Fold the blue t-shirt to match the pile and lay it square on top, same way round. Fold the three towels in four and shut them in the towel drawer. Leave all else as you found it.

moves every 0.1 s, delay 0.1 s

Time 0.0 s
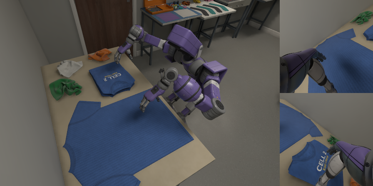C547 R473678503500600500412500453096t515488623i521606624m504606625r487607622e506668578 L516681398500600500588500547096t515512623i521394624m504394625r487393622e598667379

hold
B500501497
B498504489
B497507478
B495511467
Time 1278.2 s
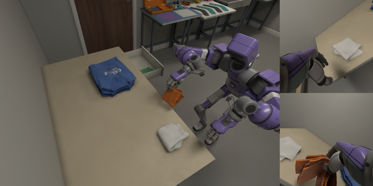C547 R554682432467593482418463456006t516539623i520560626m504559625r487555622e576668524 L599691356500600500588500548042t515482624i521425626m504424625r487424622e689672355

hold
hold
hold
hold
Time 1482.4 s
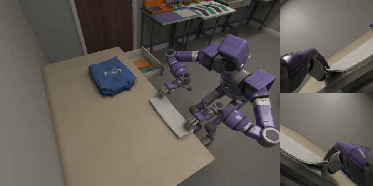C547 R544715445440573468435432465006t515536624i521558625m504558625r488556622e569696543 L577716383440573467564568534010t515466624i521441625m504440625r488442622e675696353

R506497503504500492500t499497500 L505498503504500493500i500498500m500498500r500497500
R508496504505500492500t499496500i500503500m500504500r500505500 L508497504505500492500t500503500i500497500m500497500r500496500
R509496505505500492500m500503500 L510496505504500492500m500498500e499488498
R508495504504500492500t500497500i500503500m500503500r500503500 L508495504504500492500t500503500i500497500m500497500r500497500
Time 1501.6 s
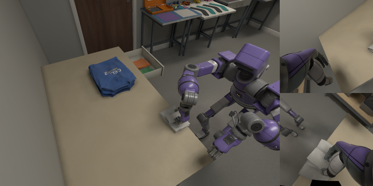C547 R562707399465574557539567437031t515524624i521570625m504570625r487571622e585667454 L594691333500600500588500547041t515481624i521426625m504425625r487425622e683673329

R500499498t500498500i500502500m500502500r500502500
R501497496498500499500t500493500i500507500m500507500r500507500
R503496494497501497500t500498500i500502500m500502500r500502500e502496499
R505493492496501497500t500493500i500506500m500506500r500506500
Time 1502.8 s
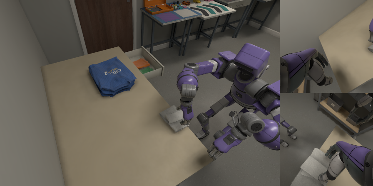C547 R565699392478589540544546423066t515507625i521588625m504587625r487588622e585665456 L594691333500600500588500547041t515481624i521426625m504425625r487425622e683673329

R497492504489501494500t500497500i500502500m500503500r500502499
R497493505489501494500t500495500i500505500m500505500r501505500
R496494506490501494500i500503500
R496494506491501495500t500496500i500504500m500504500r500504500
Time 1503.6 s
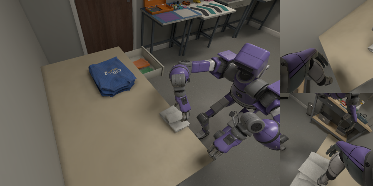C547 R563695395491598517547519414082t515498625i521595625m504595625r488596622e579669469 L594691333500600500588500547041t515481624i521426625m504425625r487425622e683673329

hold
hold
R499501501498500499500t500499500i500501500m500502500r500501500
R498503503496501498500t500497500i500503500m500504500r500503500
R495505505493501496500
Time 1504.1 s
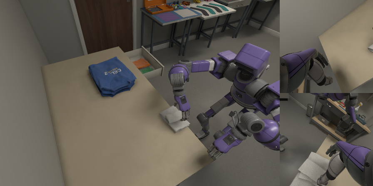C547 R563695396492599515547516414083t515498625i521596625m504596625r488597622e578669471 L594691333500600500588500547041t515481624i521426625m504425625r487425622e683673329

R494508506490500494500t501497500i500503500r500503500
R493510507487500493500t501496500i500504500m500504500r500504500
R494513508486500492500t500497500m500503500
R495514507485500491500t500496499i500504499m500505500r500505500
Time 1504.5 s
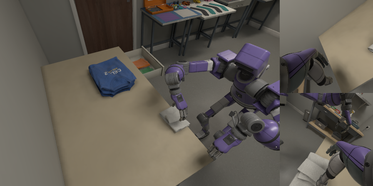C547 R561698397500600501547501412093t515493624i522601625m504600625r488601622e577676477 L594691333500600500588500547041t515481624i521426625m504425625r487425622e683673329

R495515506485500492500i499502499r500503500
R497515504488501494500t500497499i500503499m501504500r500503500
R498516502493501496500t500498499
R500516500497500498500i500501500m500501500
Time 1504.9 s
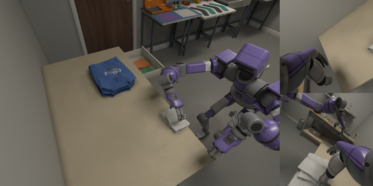C547 R559703399510598482546479414096t515489623i521605624m504605625r488606622e576687486 L594691333500600500588500547041t515481624i521426625m504425625r487425622e683673329

R500517499
R501516498
R503513495
R505508491
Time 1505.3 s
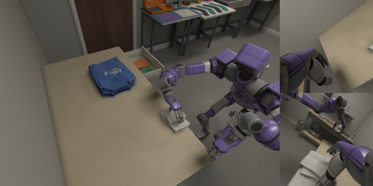C547 R560710399512597479546476414096t515488623i521606624m504606625r487607622e577691487 L594691333500600500588500547041t515481624i521426625m504425625r487425622e683673329

R507503488e500498494
R507500486
R508499485
R508500485
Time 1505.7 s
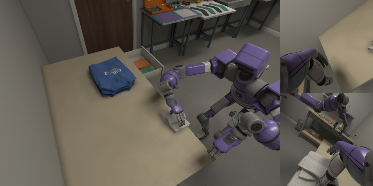C547 R562712394512597479546476414096t515488623i521606624m504606625r487607622e577691485 L594691333500600500588500547041t515481624i521426625m504425625r487425622e683673329

R508499486
R508499485
R508499485
R508498485
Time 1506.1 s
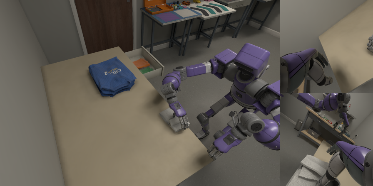C547 R565712388512597479546476414096t515488623i521606624m504606625r487607622e578691480 L594691333500600500588500547041t515481624i521426625m504425625r487425622e683673329

R508498486
R508497486
R508497486
R507496486
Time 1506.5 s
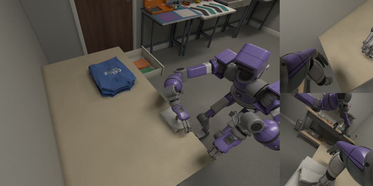C547 R568711383512597479546476414096t515488623i521606624m504606625r487607622e578691475 L594691333500600500588500547041t515481624i521426625m504425625r487425622e683673329

R507496486
R508495486
R508494486
R507494487
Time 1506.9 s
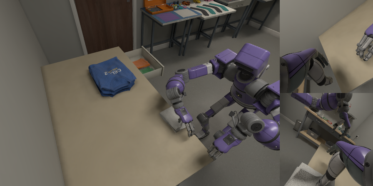C547 R572709377512597479546476414096t515488623i521606624m504606625r487607622e579689470 L594691333500600500588500547041t515481624i521426625m504425625r487425622e683673329

R507493487i500499500m500499500r500499500e502492490
R507491488
R505489490t500503501i500498501m500497500r500497500
R504487493
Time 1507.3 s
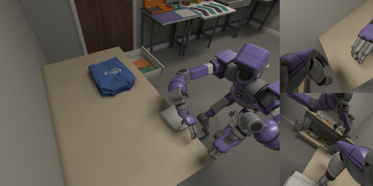C547 R575706371512597479546476414096t515488623i521605624m504606625r488606622e580687466 L594691333500600500588500547041t515481624i521426625m504425625r487425622e683673329

R503485495t500503501i500497501m500497500r500497500
R501485497t500502501
R501488499i500498500m500498500
R501492500
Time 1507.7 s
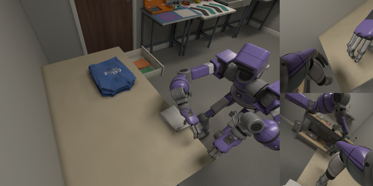C547 R576701369512597479546476414096t515491624i521602625m504603625r488602622e581683463 L594691333500600500588500547041t515481624i521426625m504425625r487425622e683673329

R500494500t500501500
R500496499
hold
R500500500
